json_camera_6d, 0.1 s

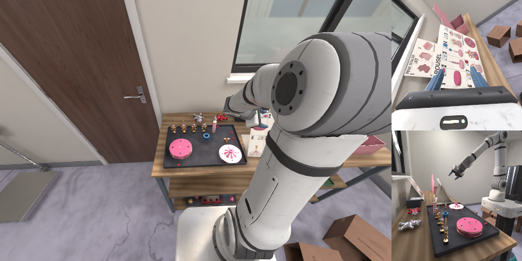R 331 -55 631, 82 17 55, -3 96 -27, 65. Base. Camera 702, 0 -71 -71
{"arm": {"position": [0.331, -0.055, 0.631], "rotation": [0.573, -0.204, -0.794, -0.027, 0.963, -0.267], "gripper": 0.065}, "base": [0.000, 0.000, 0.000]}

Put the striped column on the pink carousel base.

{"arm": {"position": [0.327, -0.083, 0.635], "rotation": [0.554, -0.060, -0.830, -0.236, 0.945, -0.226], "gripper": 0.065}, "base": [0.000, 0.000, 0.000]}
